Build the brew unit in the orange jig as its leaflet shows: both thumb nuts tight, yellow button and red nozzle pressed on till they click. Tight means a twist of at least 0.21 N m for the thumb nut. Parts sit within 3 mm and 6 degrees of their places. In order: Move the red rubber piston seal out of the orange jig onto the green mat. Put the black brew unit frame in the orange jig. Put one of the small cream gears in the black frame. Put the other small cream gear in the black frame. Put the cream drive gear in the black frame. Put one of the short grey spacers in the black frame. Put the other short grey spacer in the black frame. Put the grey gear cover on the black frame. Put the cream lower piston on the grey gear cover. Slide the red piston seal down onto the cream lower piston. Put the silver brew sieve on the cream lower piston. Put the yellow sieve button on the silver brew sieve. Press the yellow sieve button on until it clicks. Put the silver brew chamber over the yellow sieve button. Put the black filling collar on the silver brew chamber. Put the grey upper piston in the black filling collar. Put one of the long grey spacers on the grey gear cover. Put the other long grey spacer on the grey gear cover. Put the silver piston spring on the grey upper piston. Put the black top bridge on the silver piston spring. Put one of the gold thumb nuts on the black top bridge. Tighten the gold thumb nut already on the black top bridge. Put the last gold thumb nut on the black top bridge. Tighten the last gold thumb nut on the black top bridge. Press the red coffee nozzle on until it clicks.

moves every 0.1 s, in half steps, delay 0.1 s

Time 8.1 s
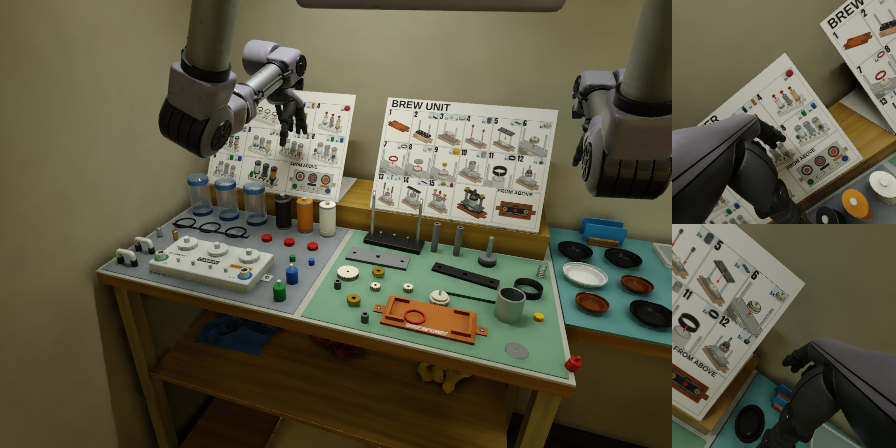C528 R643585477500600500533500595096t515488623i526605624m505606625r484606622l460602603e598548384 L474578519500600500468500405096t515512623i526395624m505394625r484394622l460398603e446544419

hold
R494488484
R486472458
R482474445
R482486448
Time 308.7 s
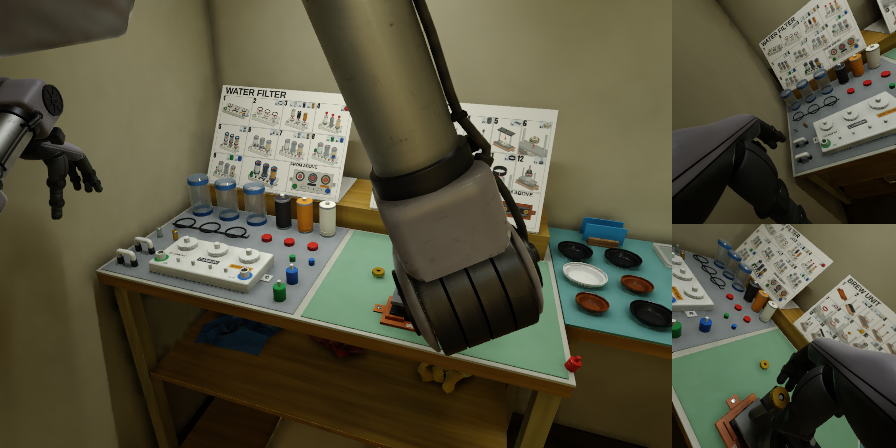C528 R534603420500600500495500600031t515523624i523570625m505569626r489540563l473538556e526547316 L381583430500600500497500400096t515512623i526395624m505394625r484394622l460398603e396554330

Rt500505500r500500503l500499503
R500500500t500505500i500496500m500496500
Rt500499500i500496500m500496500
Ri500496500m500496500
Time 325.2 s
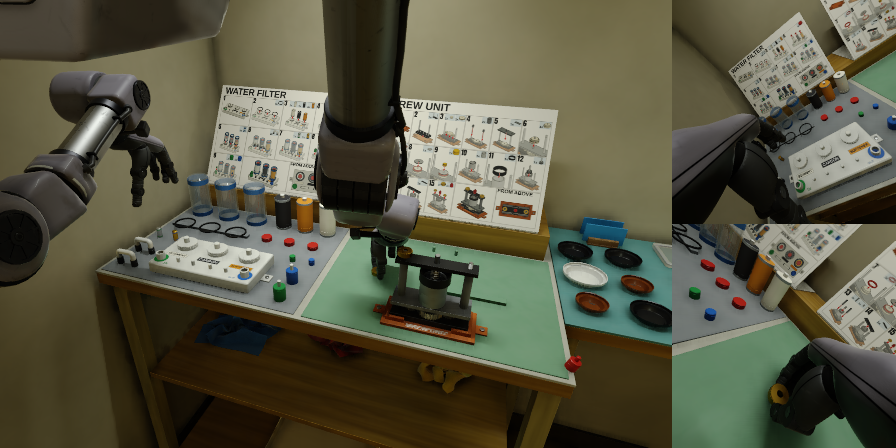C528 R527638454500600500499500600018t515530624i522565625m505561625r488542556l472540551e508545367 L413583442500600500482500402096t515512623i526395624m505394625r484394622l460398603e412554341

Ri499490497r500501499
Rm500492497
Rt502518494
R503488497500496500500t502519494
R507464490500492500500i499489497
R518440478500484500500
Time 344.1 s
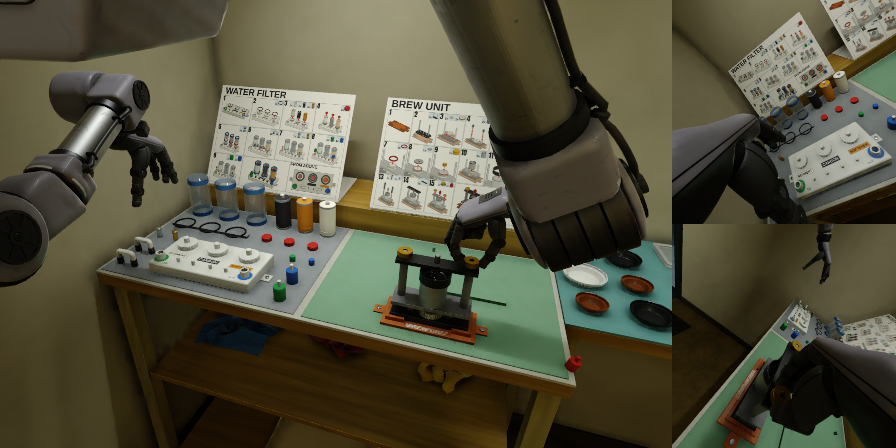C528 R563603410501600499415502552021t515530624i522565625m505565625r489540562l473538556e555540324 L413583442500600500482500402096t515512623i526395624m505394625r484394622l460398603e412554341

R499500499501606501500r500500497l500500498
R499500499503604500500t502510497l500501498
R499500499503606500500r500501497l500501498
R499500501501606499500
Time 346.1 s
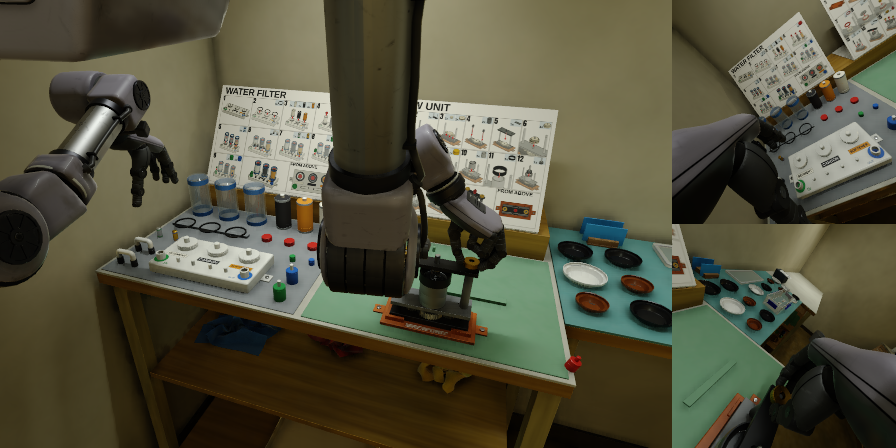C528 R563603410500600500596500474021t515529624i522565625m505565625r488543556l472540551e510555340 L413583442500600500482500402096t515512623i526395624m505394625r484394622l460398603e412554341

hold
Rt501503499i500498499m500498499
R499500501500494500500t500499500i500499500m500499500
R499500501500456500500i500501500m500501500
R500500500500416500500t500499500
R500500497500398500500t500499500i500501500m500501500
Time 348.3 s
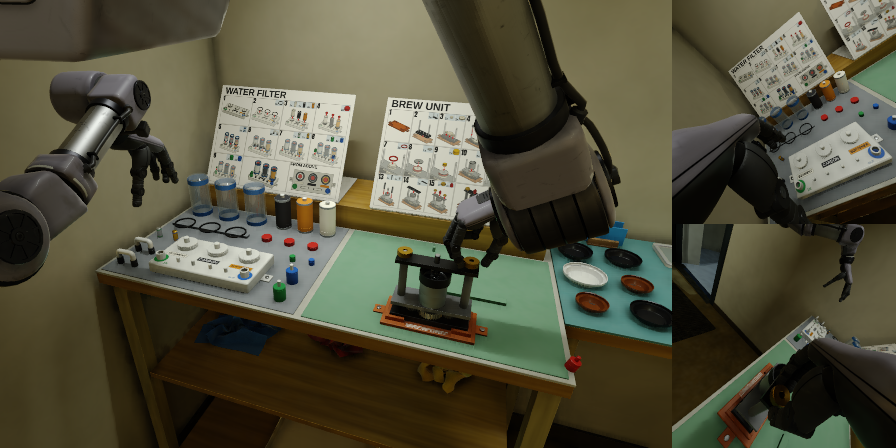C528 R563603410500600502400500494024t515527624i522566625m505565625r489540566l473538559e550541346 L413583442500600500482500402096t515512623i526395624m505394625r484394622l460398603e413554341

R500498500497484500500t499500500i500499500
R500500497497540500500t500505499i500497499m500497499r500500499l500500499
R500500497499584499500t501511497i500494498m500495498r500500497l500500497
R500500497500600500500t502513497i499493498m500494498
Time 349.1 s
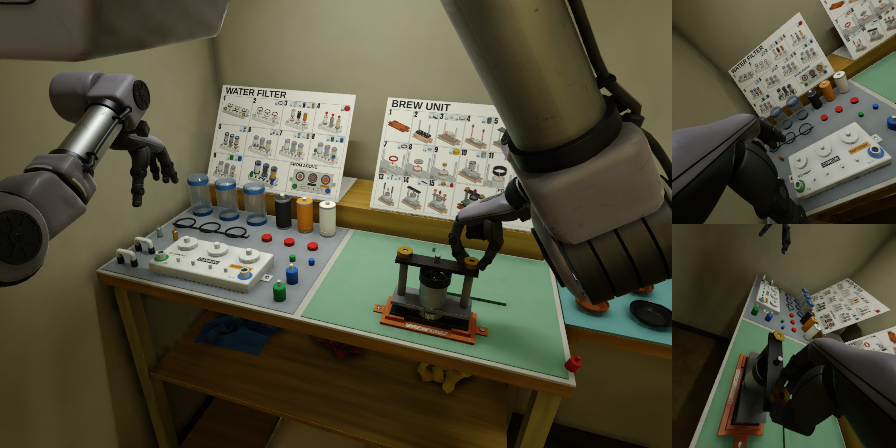C528 R563603410500600499442501581020t515529624i522564625m505564625r489540561l473538555e554541317 L413583442500600500482500402096t515512623i526395624m505394625r484394622l460398603e412554341

R497500500503606500500l500501498
R497500500501606499500m500493498r500501497l500501498
R499500501501604499500
R499500501501606499500t502511497r500501498l500501498
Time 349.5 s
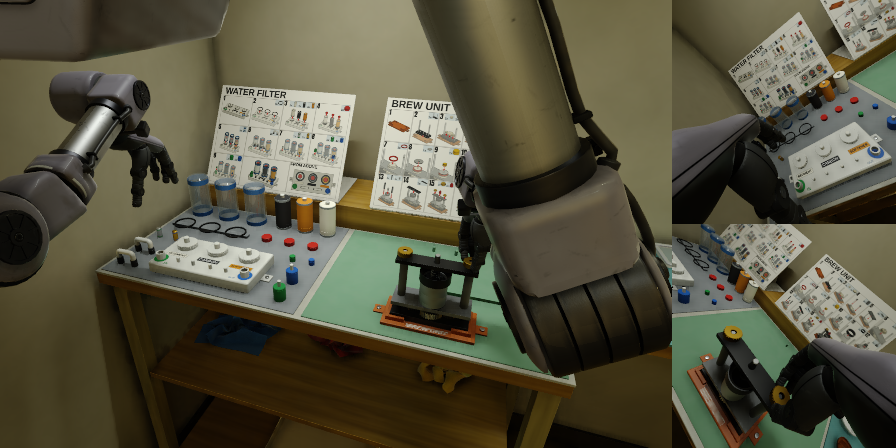C528 R563603410499600499517501598020t515529624i522564625m505564625r488541557l473539552e538548308 L413583442500600500482500402096t515512623i526395624m505394625r484394622l460398603e412554341

R499500501500606497500
R497500503500608497500t502510498m500494498r500501499l500501499
R497500503500608497500i500495499r500502499
R500500503499608499500
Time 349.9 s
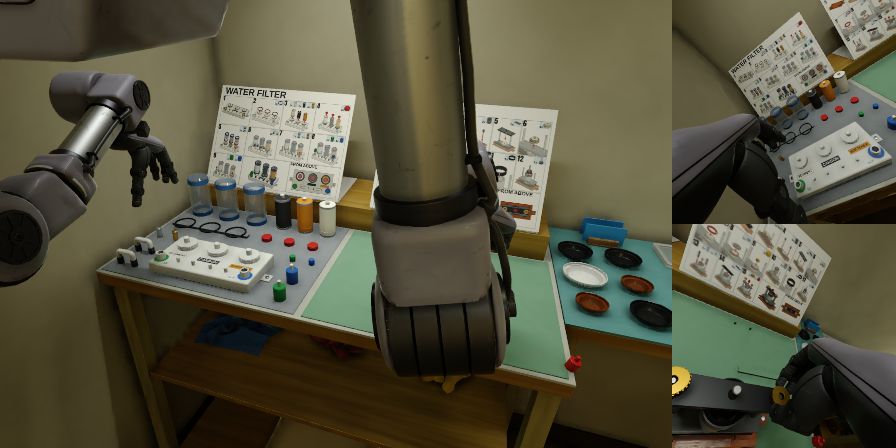C528 R563603410499600500582501557020t515529624i522564625m505564625r488542556l472540551e517555318 L413583442500600500482500402096t515512623i526395624m505394625r484394622l460398603e413554341

R500500503499606499500t501509498i500496499m500495498
R500500503499606499500t501508498
R500500503499600499500t502507498i500497499m500496498
R500500503499562499500t502506499m500497499
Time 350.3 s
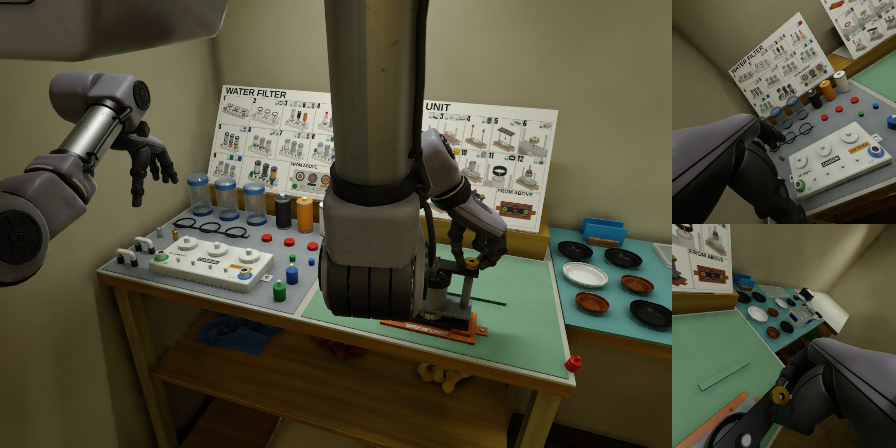C528 R563603410499600501599501483021t515528624i522564625m505564625r488543556l472540551e510555337 L413583442500600500482500402096t515512623i526395624m505394625r484394622l460398603e413554341

R499498501499524499500i500498500
Rt502508498i500497499m500495498
R499500501t501505499i500498500m500496499
Rt500503499m500497499r500499501
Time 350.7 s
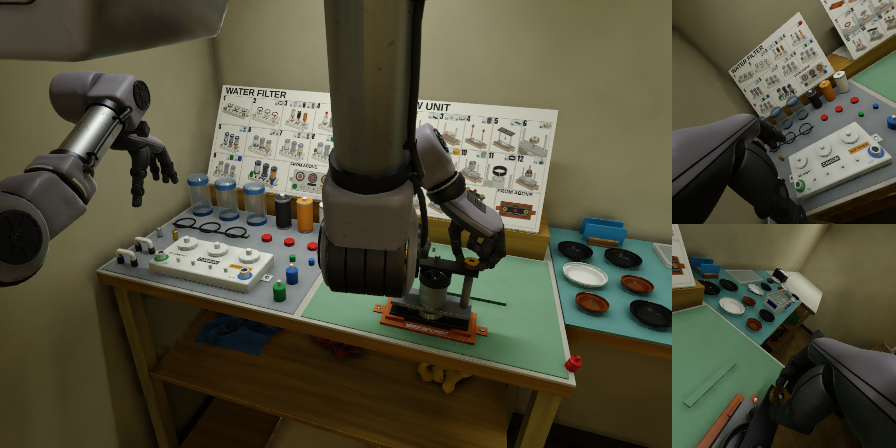C528 R563603410500600500596500473021t516529624i522565625m505565625r488543556l472540551e510555340 L413583442500600500482500402096t515512623i526395624m505394625r484394622l460398603e412554341

Rt500501500i500499500m500499500r500500501
R500500500500492500500t500499500i500500499m500501500r500501500
R500500500500456500500i500501500r500501499
R499502499500416500500t500499500i500501500m500501500
R499502496500400500500t500499500i500502500m500501500
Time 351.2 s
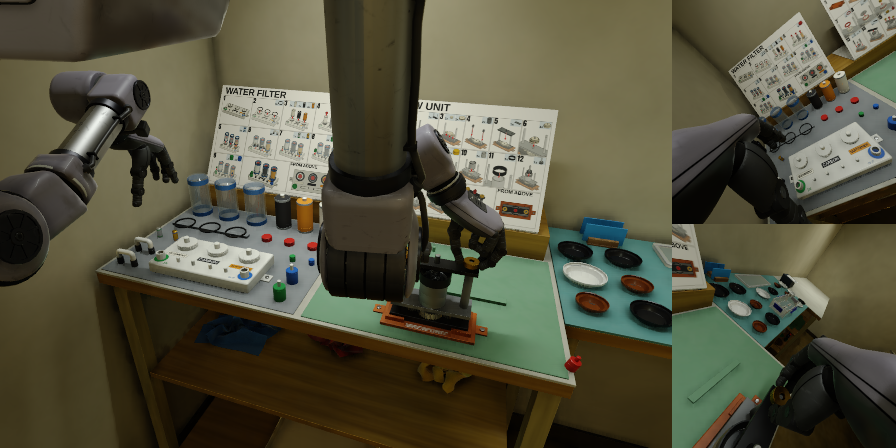C528 R563603411500600500600500496024t516527624i522566625m505566626r488544556l472540551e510556332 L413583442500600500482500402096t515512623i526395624m505394625r484394622l460398603e412554341

R500500497500394500500t500497500i500503500m500503500
R500498500500396500500i500503500m500503500
R500498500501396501500r500499502l500499501
R500498497501394501500r500499505l500499504
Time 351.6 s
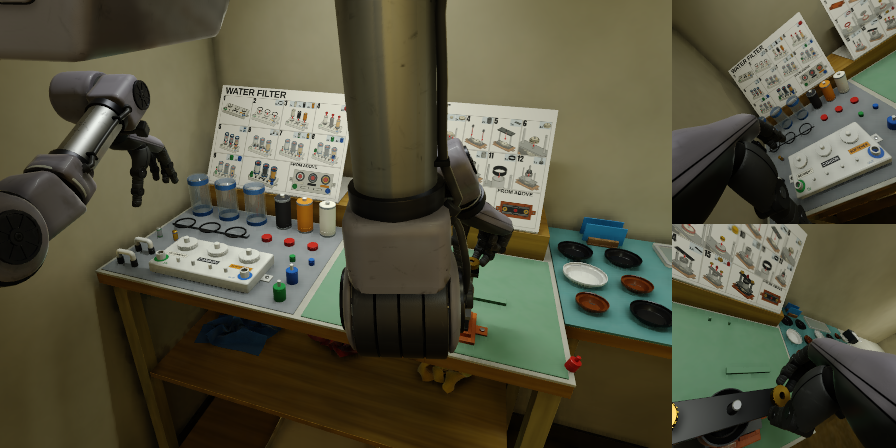C528 R562603410500600499574501568030t516525624i522570625m505569626r488544555l472540551e521554315 L413583442500600500482500402096t515512623i526395624m505394625r484394622l460398603e412554341

R503498497501394501500r500499505l501498505
R501498499501392501500r500499505l500498505
R501498499503394503500t499499500r500499504l500499504
R501498499500396503500r500498504l500500503
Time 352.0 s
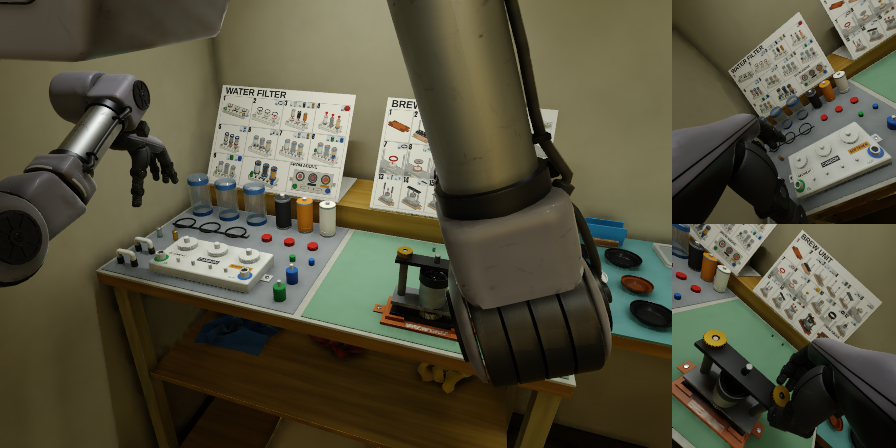C528 R563603410501600499503501600031t516524624i523570626m505569626r488542562l473538557e543546309 L413583442500600500482500402096t515512623i526395624m505394625r484394622l460398603e412554341

R503498500500394503500r500498503
R501498501500394503500r500499502l500500501
R503498500500394503500
R501496501500392503500
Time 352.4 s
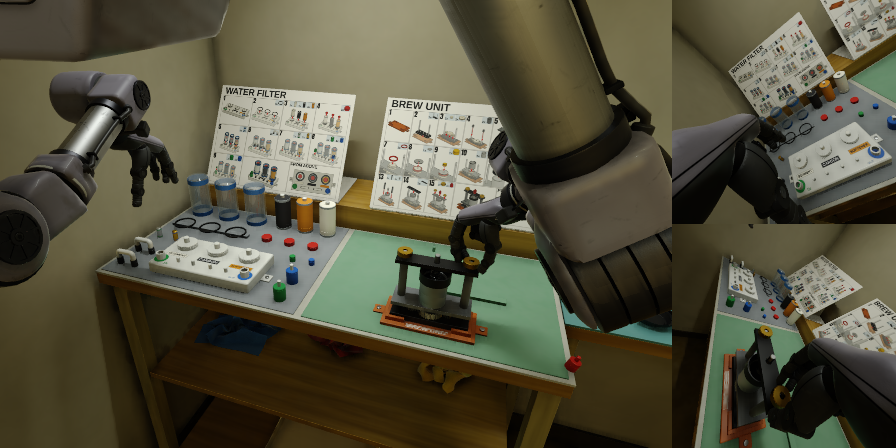C528 R563603410502600500432501573031t515524624i523570626m505569626r489540566l473538559e555540322 L413583442500600500482500402096t515512623i526395624m505394625r484394622l460398603e413554341

R503496503500392503500t500502500i500498500m500497500
R500498503499392501500t500505500i499494500m500495500
R499498501496400501500
R499496501496436501500t500501500i500499500
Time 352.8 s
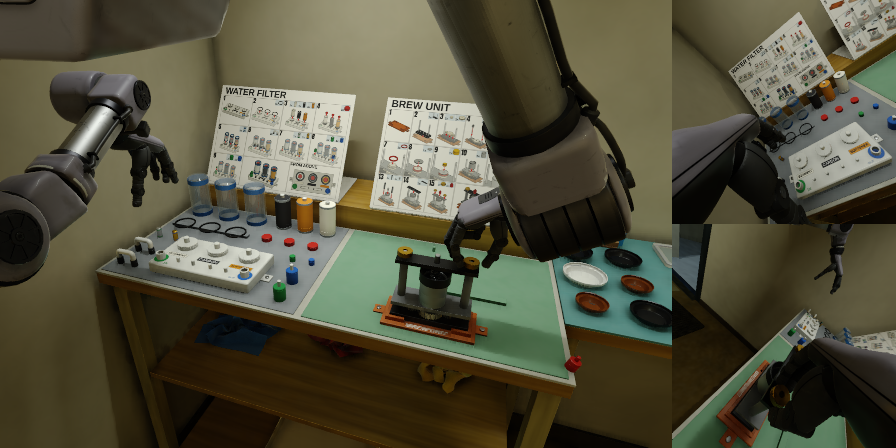C528 R563603410501600501400501502025t515527624i522567626m505566626r489540566l473538559e550541346 L413583442500600500482500402096t515512623i526395624m505394625r484394622l460398603e413554341

R500498500497484500500t501505499i500497499m500497499r500500499
R502500496499540499500t501510497i500495498m500495497r500500497l500500497
R500500497499584499500t501512497i499493498m500494497
R500500497499602501500r500500497
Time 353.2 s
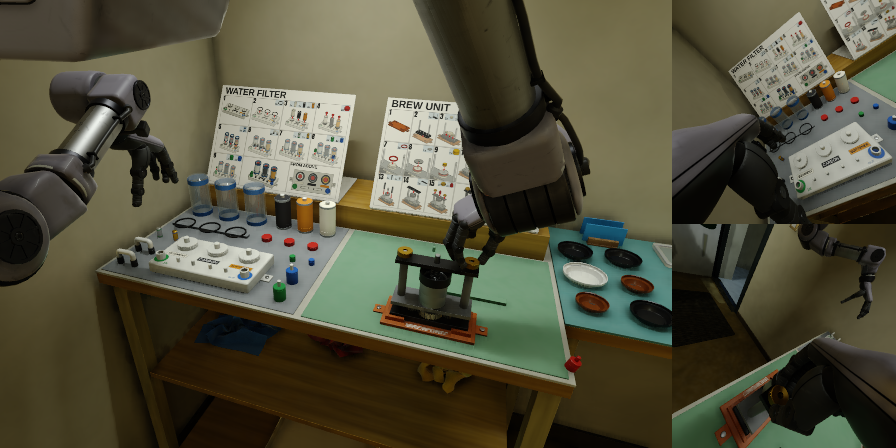C528 R563603410501600500400501505020t514529624i522566625m505563625r489540564l473538557e552541340 L413583442500600500482500402096t515512623i526395624m505394625r484394622l460398603e412554341

R500500497501608501500t502512497i499493498m500494498r500500497l500500498
R499500499503608500500l500500498
R497500497503606500500r500500497l500500498
R497500500503606500500t503510498m500495499l500501498
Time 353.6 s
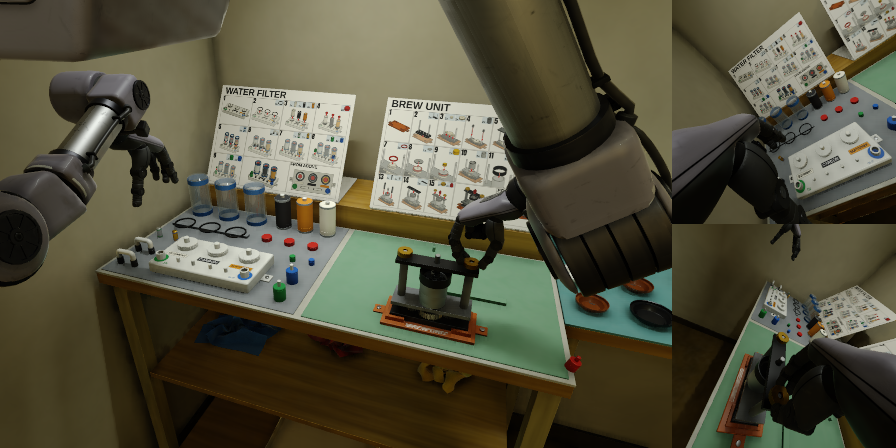C528 R563603410501600499433502575019t514530624i522565625m505563624r489540560l473538555e554541317 L413583442500600500482500402096t515512623i526395624m505394625r484394622l460398603e412554341

R497500500503608500500m500496499r500501497l500501498
R496500501503604500500t503509498i500495499l500501498
R496500501503604500500t502508498m500497499l500501498
R496500501501606499500t502507498i500496499m500498499r500501499
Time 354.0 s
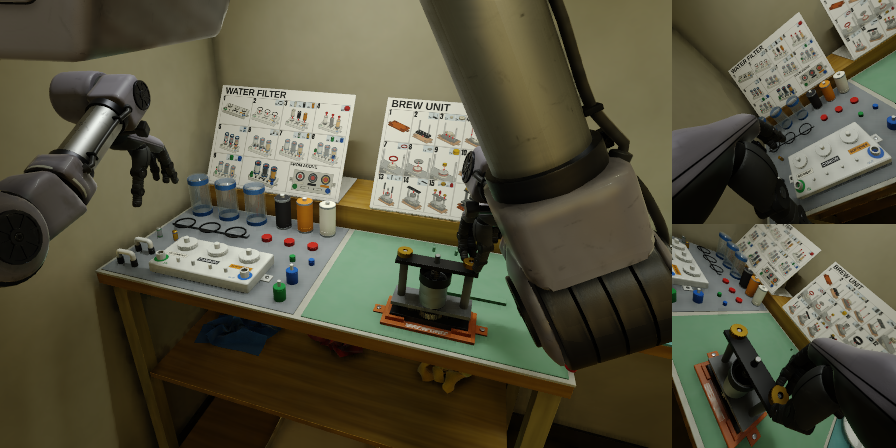C528 R563603410500600499507501600020t514529624i522565625m505562625r488541557l473539552e538548308 L413583442500600500482500402096t515512623i526395624m505394625r484394622l460398603e412554341

R497500503501606499500t502505498i500497499r500502499l500501499
R497500503500604497500t502504499m500498500r500501500l500500501
R497500503500606497500t502506499r500500501
R498500504500608497500t502510498i500495499m500497499
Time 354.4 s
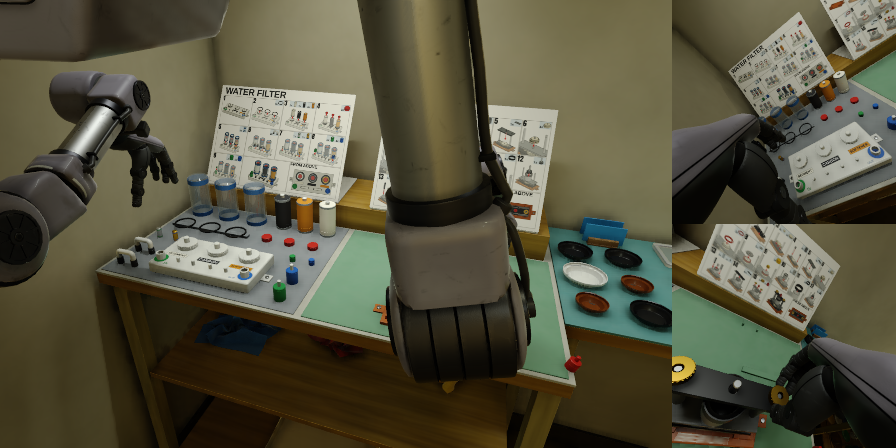C528 R563603410499600500575501566021t514528624i522565625m505563625r488542556l472540552e517555318 L413583442500600500482500402096t515512623i526395624m505394625r484394622l460398603e413554341

R498500504499608499500m500496498l500500499
R498500504499610499500r500501499l500501499
R500500506499602499500t503508498m500497499
R500498503499562499500i500496499m500498499
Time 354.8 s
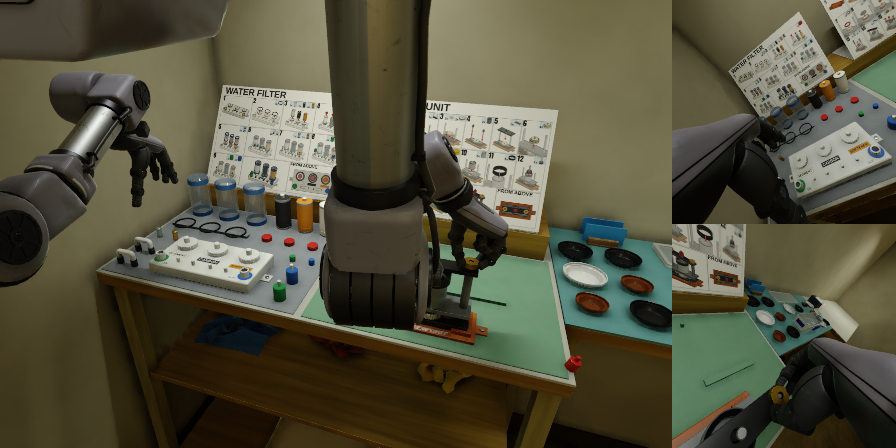C528 R563603410500600501600501491020t514529624i522565625m505563625r488543557l472540551e510555337 L413583442500600500482500402096t515512623i526395624m505394625r484394622l460398603e413554341

Rt503507498
R499500499499504499500
hold
Rt502508498m500497499
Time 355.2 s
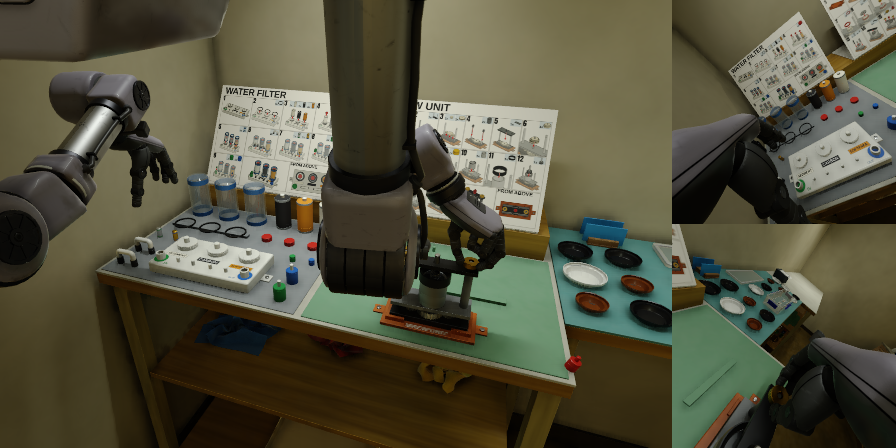C528 R563603410500600500596500473020t515529624i522565625m505563625r488543556l472540551e510555340 L413583442500600500482500402096t515512623i526395624m505394625r484394622l460398603e412554341

Rt502509498i500494499
Rt501507498i500496499
Rt500502500i500499500m500499500
R501500501500494500500t500499500i500501500m500501500
R501500501500456500500
R500500500499416501500t501499500i500501500m500501500
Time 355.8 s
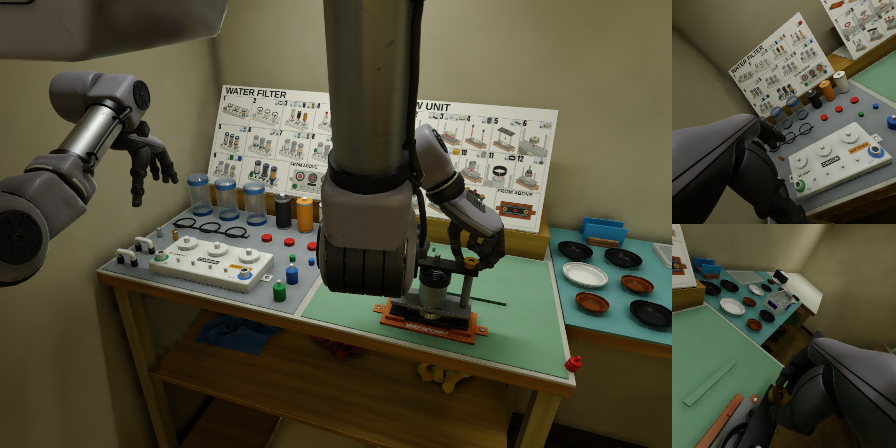C528 R563603411500600500598500479022t515528624i522567626m505564625r488543556l472540551e510555337 L413583442500600500482500402096t515512623i526395624m505394625r484394622l460398603e412554341

R499502496499398501500i500501500m500501500
R499500499501396501500t500497500i500503500m500503500
R499498499503394500500i500502500
R500498497503394500500
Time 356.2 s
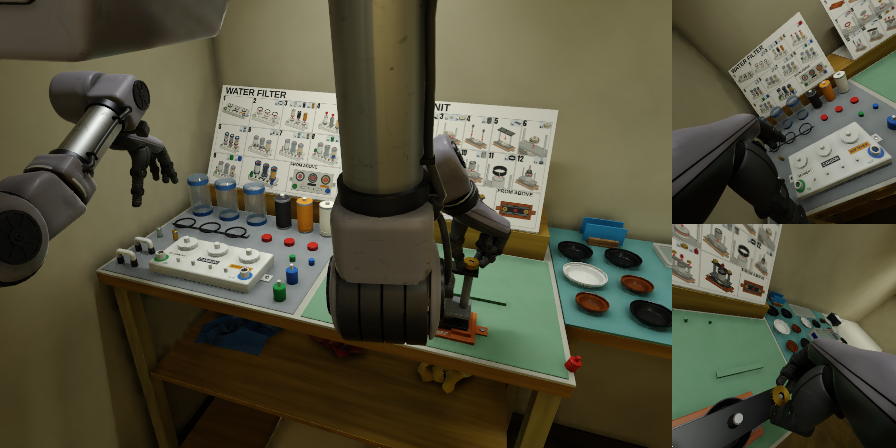C528 R562603410500600499585501552027t515526624i522569626m505566625r488543556l472540551e517555318 L413583442500600500482500402096t515512623i526395624m505394625r484394622l460398603e412554341

R501500499501394501500m500502500r500498504l500499503
R501498499501396501500m500502500
R501498499501396501500r500499505l500499504
R501500499500396503500i500501500r500499505l500499504
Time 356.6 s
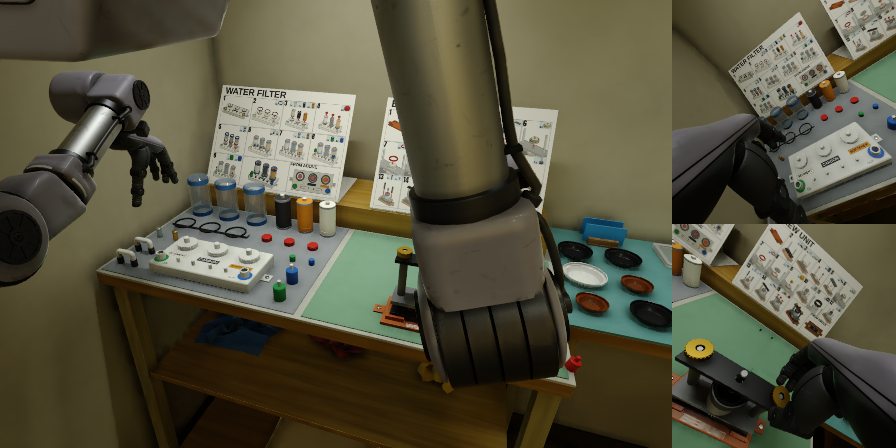C528 R563603410501600499523500597030t515525624i522569626m505569625r488541560l472539554e537548308 L413583442500600500482500402096t515512623i526395624m505394625r484394622l460398603e412554341

R503500500500394503500r500499505l500499504
R504498499500396503500l500499503
R501498499500392503500
R501496501500394503500r500500501
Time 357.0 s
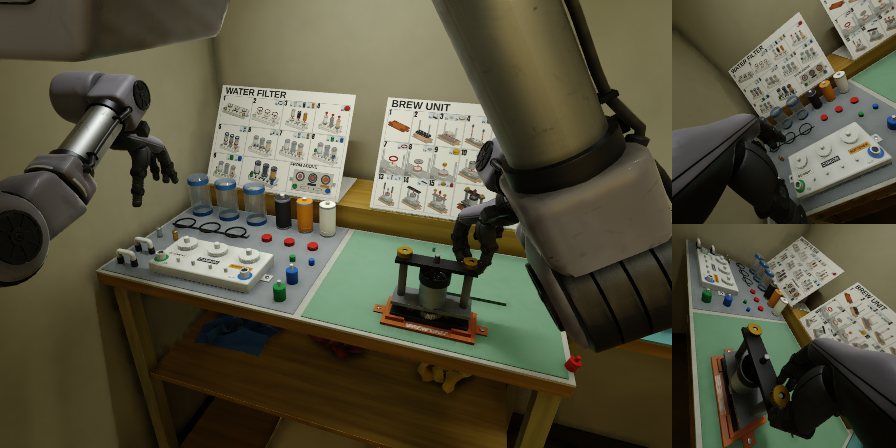C528 R563603410502600500446501584030t515525624i523570626m505569625r489540565l473538559e554541317 L413583442500600500482500402096t515512623i526395624m505394625r484394622l460398603e412554341

R501498501497394503500
R501498501497394503500i500497500m500498500l500500501
R500498503497392503500t500504501i499494500m500495500
R499498501499402501500
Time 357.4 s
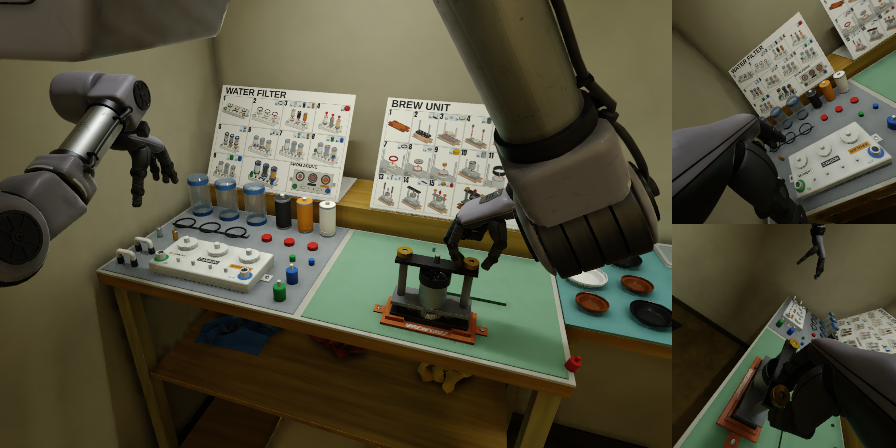C528 R563603410501600501402501520029t515525624i522569626m505568625r489540566l473538559e552541341 L413583442500600500482500402096t515512623i526395624m505394625r484394622l460398603e413554341

R497498500497438500500t500504500i500499499
R500498497494484500500t500502499i500496499m500499499l500500499
R501498499497540500500i500497500m500499500l500499500
R501500499499584499500t500505499i500498500m500498500
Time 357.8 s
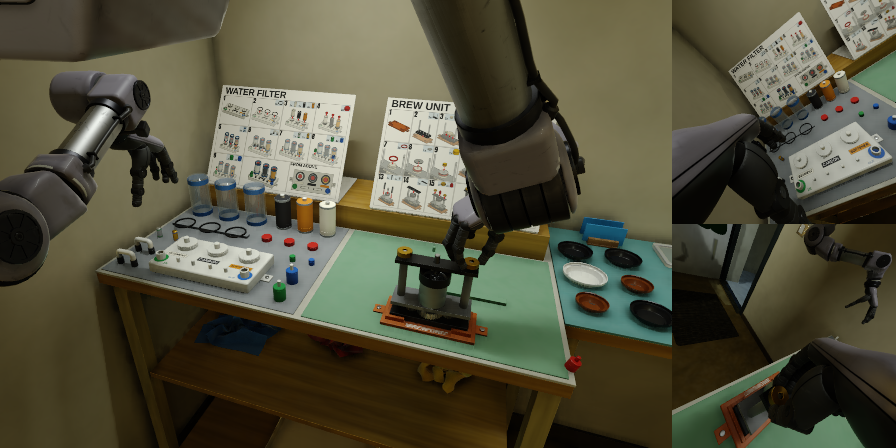C528 R563603410500600500401500489023t515527624i522566625m505565625r489540566l473538559e550541346 L413583442500600500482500402096t515512623i526395624m505394625r484394622l460398603e412554341

R502500496500602500500t501509498i500496499m500496499r500500498l500500498
R500500497501606501500t501513497i500494498m500492497r500500497
R500500500501606501500t501511497r500500497l500500497
R500500500501608501500t501509498m500493497r500500497l500500498
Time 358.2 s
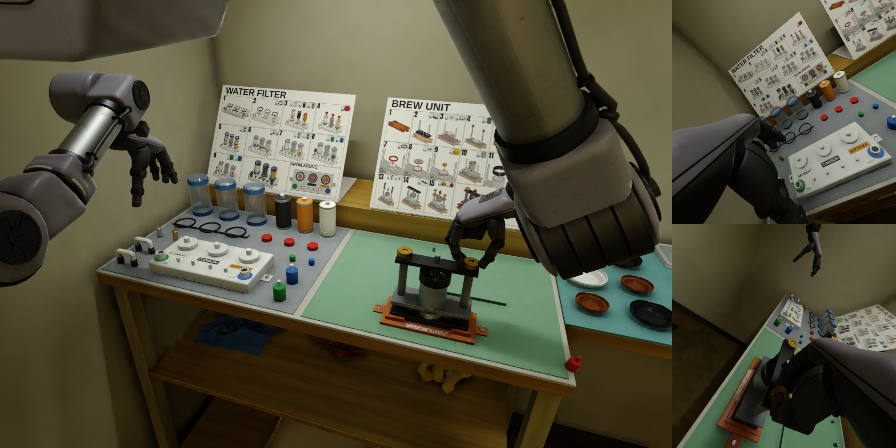C528 R563603410501600499420501560020t515530624i522566626m505565625r489540564l473538558e555540322 L413583442500600500482500402096t515512623i526395624m505394625r484394622l460398603e412554341

R499500499503608500500t501508498m500494498r500500497l500500498
R497500500501608499500t501507498m500495498r500500497l500500498
R499500501501604499500i500495499r500500497l500500498
R499500501501606499500t501507498i500496499r500501497l500501498
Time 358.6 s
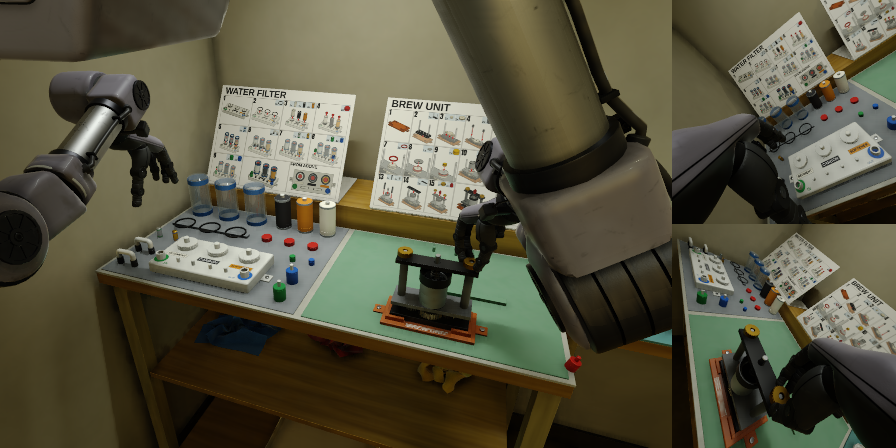C528 R563603410500600499487501599021t515529624i522565625m505565625r489540560l473537555e543546309 L413583442500600500482500402096t515512623i526395624m505394625r484394622l460398603e412554341

R499500501501606499500l500501498
R499500501500606497500r500501498l500501498
R499500501500606497500
R499500501500606497500
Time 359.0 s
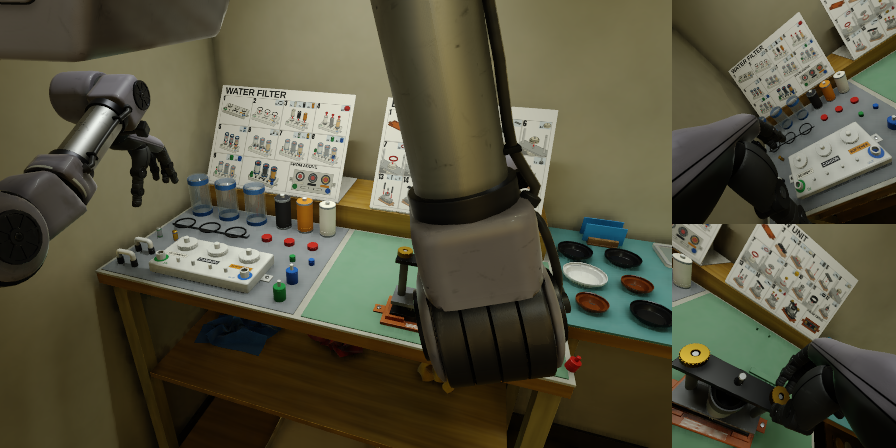C528 R563603410499600500562501579021t515529624i522565625m505565625r488542557l473539552e521554315 L413583442500600500482500402096t515512623i526395624m505394625r484394622l460398603e413554341

R499500501500606497500t502509498i500495499r500501499l500501499
R500500503499604499500
R500500503499608499500l500501499
R500500503499602499500
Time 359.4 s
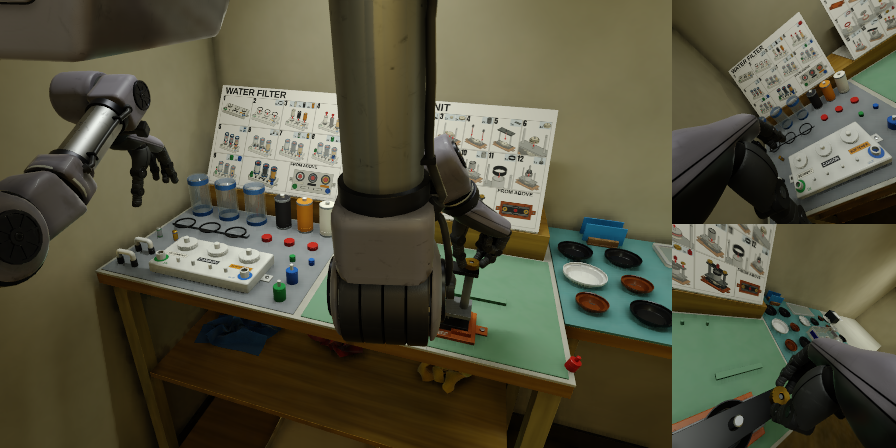C528 R563603410499600501599501511021t515529624i522565625m505565625r488542556l472540551e510555333 L413583442500600500482500402096t515512623i526395624m505394625r484394622l460398603e413554341

R499498501497560497500
R499498501499522499500
Rt502508498
Rt502504500i500497499m500496499r500500501
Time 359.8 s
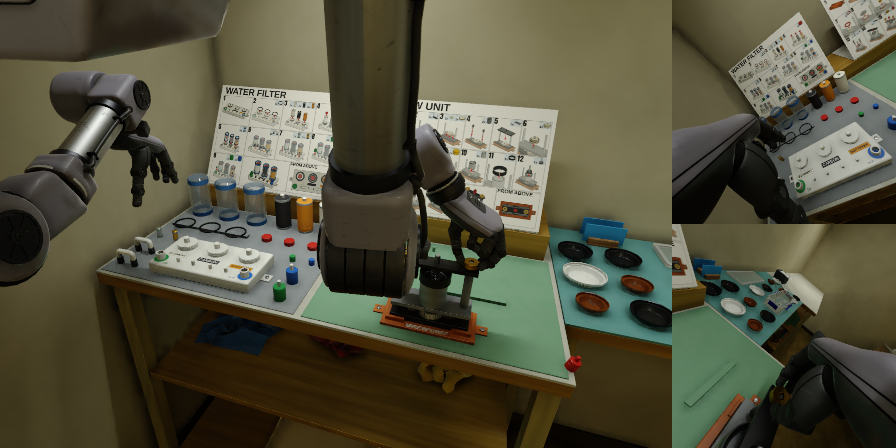C528 R563603410500600501596500473021t515530624i522565626m505565625r488543556l472540551e510555340 L413583442500600500482500402096t515512623i526395624m505394625r484394622l460398603e412554341

Rt501503499i500498499m500497499l500500501
Rt500501500i500499500m500499500l500500501
R500500500500492500500t500500499i500500501m500500499r500500499l500500499
R500500500500456500500i500501500m500501500l500500499
R499500499499416501500t500499500
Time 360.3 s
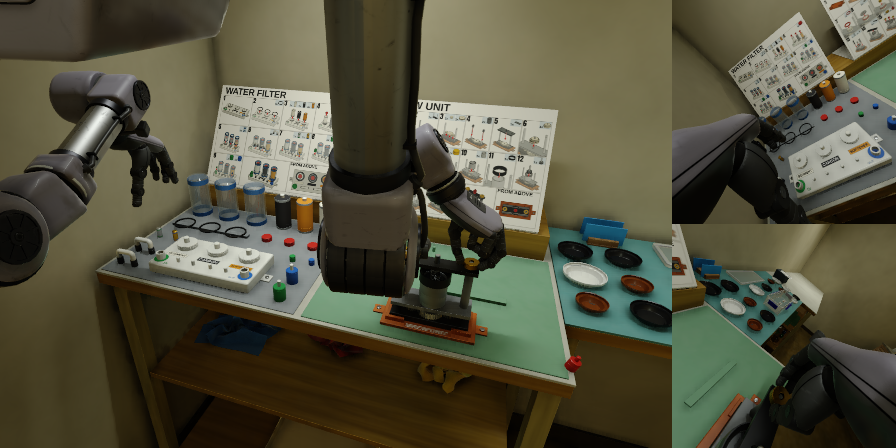C528 R563603411500600500598500480023t515528624i522566626m505566625r488543556l472540551e510555336 L413583442500600500482500402096t515512623i526395624m505394625r484394622l460398603e412554341

R497500497500400500500i500501499m500501500
R500500497501394499500t500497500i500503500m500503500
R501500499500394500500t500497500i500503500
R501498499500392500500i500503500r500500501l500500501
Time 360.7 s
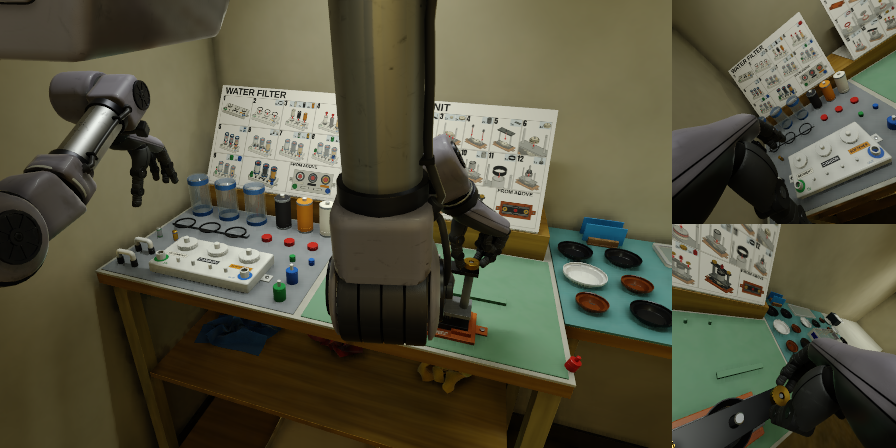C528 R562603410500600499586500551027t515526624i522569625m505569625r488543555l472540550e517555318 L413583442500600500482500402096t515512623i526395624m505394625r484394622l460398603e412554341

R501498499501394501500i500501500r500499505l500499504
R500500497501394501500r500498507l501497505
R501498499501396501500t500499500r500498507l501498506
R501498499501396504500r500499505l500499505
